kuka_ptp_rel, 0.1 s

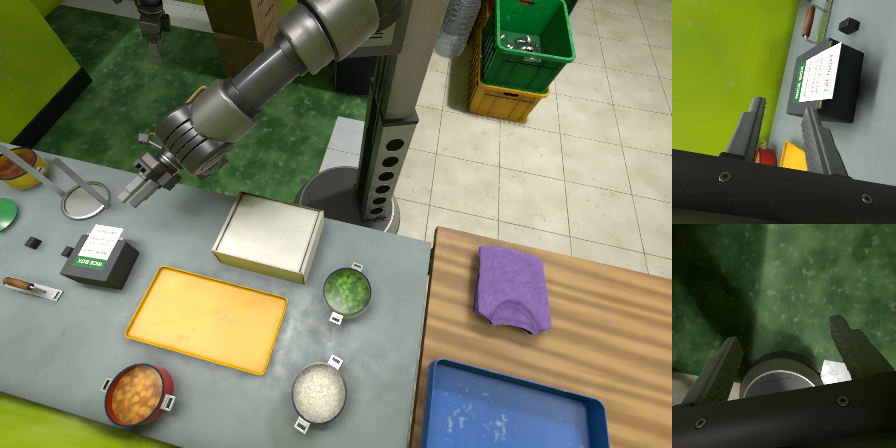R joints 87 24 -107 87 -65 -15 -28, 604 -197 186, 24 0 -97, -1 -100 0, 80. L joints 66 23 -135 80 54 -98 13, 634 327 155, 76 61 -23, -9 -26 -96, 34. Torso joints 883. Base. Camera 213 814 850, -9 -45 -89, -99 14 3

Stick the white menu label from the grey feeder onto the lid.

L: PTP_REL {A1 -0.49, A2 -0.10, A3 0.60, A4 -0.67, A5 -0.20, A6 0.41, A7 -0.18}
